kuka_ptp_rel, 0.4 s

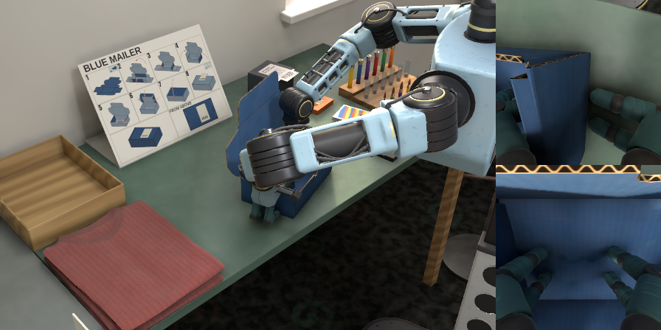R joints 79 13 -114 79 83 -62 -21, 453 -34 815, 0 0 -100, -2 100 0, 70, tips 19 -44 129, 19 42 129, -19 42 129, -19 -43 129. L joints 77 41 -118 94 97 -35 -45, 433 108 806, 0 -42 -91, -2 91 -42, 22, tips 19 19 109, 19 -19 108, -19 -20 108, -19 19 109. Torso joints 759. Base. Camera -128 1197 1807, 41 -70 -58, -86 -51 0

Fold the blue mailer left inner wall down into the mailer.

R: PTP_REL {A1 -0.03, A2 -0.05, A3 0.00, A4 -0.09, A5 0.01, A6 0.00, A7 -0.03}
R: GRIP(54.9)
R: SET_index({index_x 0.0, index_y 1.0, index_z -0.7})
L: PTP_REL {A1 -0.05, A2 0.00, A3 0.03, A4 -0.07, A5 0.05, A6 0.00, A7 -0.09}
L: GRIP(24.1)
L: SET_index({index_x 0.0, index_y -1.2, index_z 0.6})
L: SET_middle({middle_x 0.0, middle_y -1.2, middle_z 0.6})
